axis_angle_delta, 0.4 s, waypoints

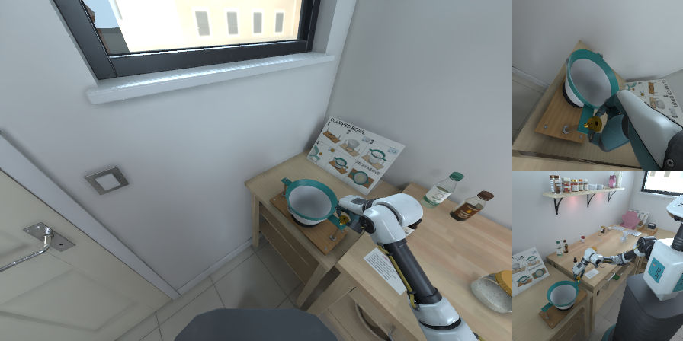R 430 -330 166, 5 -14 -99, 92 40 -1, 14, tips 15 27 124, 15 67 125, 6 45 62, -10 42 56, -22 42 51. Base. Head 0 41. Camera 76 -5 719, 75 0 -66, 0 -100 0

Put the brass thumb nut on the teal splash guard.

position: 0.1 0.0 -0.3; gripper: 0.0; thumb: 0.1 1.6 -0.5; index: 0.2 -1.7 -0.5; ring: 0.0 0.0 0.0; little: 0.1 -0.1 0.1
base: 0.1 0.0 0.0
head: -0.7 0.0
